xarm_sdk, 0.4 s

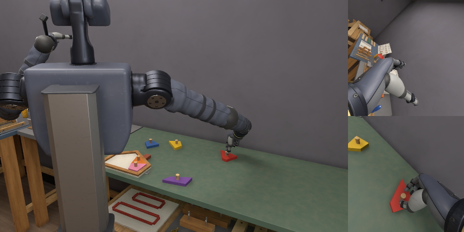R 530 -625 848, 4 20 -98, 99 -14 1, 15, tips 15 26 124, 15 68 125, 6 44 74, -10 40 66, -21 39 60. L 573 187 1445, 82 -57 2, -57 -82 -2, 96, tips 15 12 123, 21 -106 124, 4 -106 125, -13 -107 122, -28 -104 102. Base. Camera -853 -199 1515, 94 -9 -32, -9 -100 1
right.set_servo_cartesian([529.5, -625.1, 847.6, 179.2, -11.9, 81.8])
right.set_gripper_position(134)
right.move_thumb(14.9, 25.9, 124.0)
right.move_index(14.9, 68.1, 125.0)
right.move_middle(6.4, 43.9, 74.1)
right.move_ring(-9.5, 40.0, 66.2)
right.move_little(-21.0, 39.4, 59.6)
left.set_servo_cartesian([573.3, 186.5, 1445.3, -58.1, -88.3, -156.5])
left.set_gripper_position(850)
left.move_thumb(15.0, 12.0, 123.1)
left.move_index(21.1, -105.6, 124.2)
left.move_middle(4.0, -106.2, 125.3)
left.move_ring(-12.6, -106.9, 121.5)
left.move_little(-28.2, -104.4, 102.2)
base.move(0.0, 0.0, 0.0)

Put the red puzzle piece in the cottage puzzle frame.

right.set_servo_cartesian([529.6, -625.2, 837.3, 179.1, -11.9, 81.8])
right.set_gripper_position(70)
right.move_thumb(15.0, 30.6, 124.0)
right.move_index(14.9, 61.6, 125.1)
right.move_middle(6.2, 44.2, 73.8)
right.move_ring(-9.6, 39.9, 66.2)
right.move_little(-20.7, 39.0, 59.2)
left.set_servo_cartesian([573.0, 186.8, 1445.4, -57.0, -88.3, -157.6])
base.move(0.1, 0.0, 0.0)
